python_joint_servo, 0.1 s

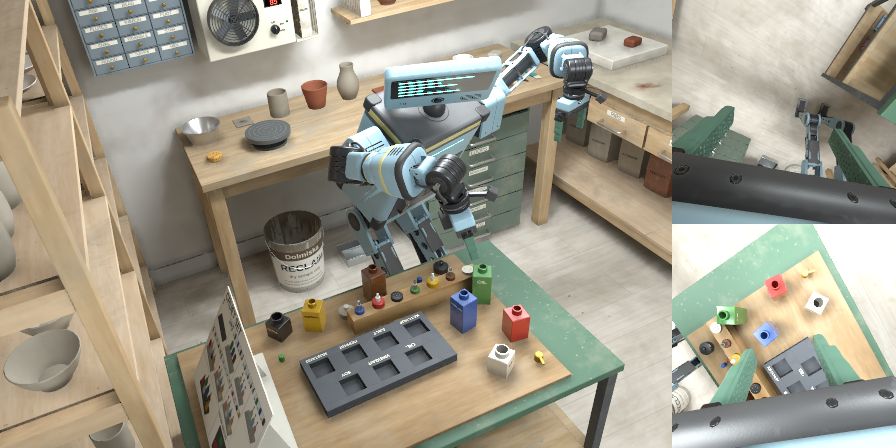R joints -16 137 51 64 131 -88 -42, 592 -371 346, 16 23 -96, 82 -57 0, 66. L joints 20 117 30 120 123 -92 40, 368 364 278, 0 0 -100, 0 -100 0, 110. Torso joints 390. Base. Camera 1330 -1248 1238, -67 46 -58, 62 78 -10
right.servo_j([-0.277, 2.396, 0.899, 1.122, 2.287, -1.543, -0.727])
right.gripper.move(0.066)
left.servo_j([0.341, 2.039, 0.517, 2.103, 2.142, -1.608, 0.702])
left.gripper.move(0.110)
torso.move(0.390)
base.move(0.000, 0.000, 0.000)

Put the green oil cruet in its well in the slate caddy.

right.servo_j([-0.313, 2.389, 0.933, 1.295, 2.264, -1.533, -0.921])
